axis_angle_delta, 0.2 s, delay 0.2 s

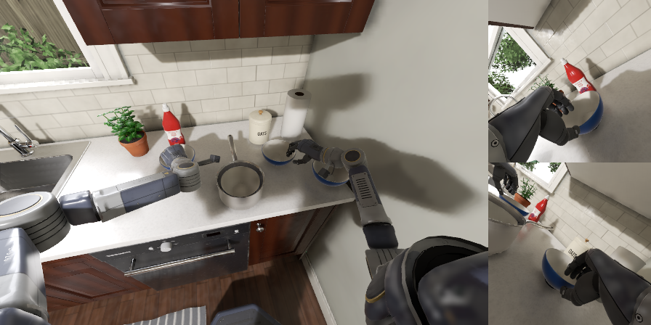R 609 -328 73, 44 27 -86, 74 44 52, 22, tips 15 28 124, 21 65 126, 4 66 125, -12 66 122, -28 68 109. L 655 125 100, 48 18 -86, -80 -30 -51, 31, tips 15 -24 124, 21 -70 126, 4 -70 125, -12 -71 122, -27 -73 109. Camera 114 -18 602, 69 -14 -71, -20 -98 0

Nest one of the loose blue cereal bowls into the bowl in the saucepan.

right position: 0.1 0.0 -1.5; rotation: -0.81 -0.55 -0.20 0.1; gripper: 0.8; thumb: 0.0 0.6 0.0; index: 0.0 -1.0 0.0; middle: 0.0 -0.8 0.0; ring: 0.0 -0.5 0.0; little: 0.0 -0.8 0.0
left position: 0.0 0.0 0.0; gripper: 3.1; thumb: 0.0 0.0 0.0; index: 0.0 0.0 0.0; middle: 0.0 0.0 0.0; ring: 0.0 0.0 0.0; little: 0.0 0.0 0.0
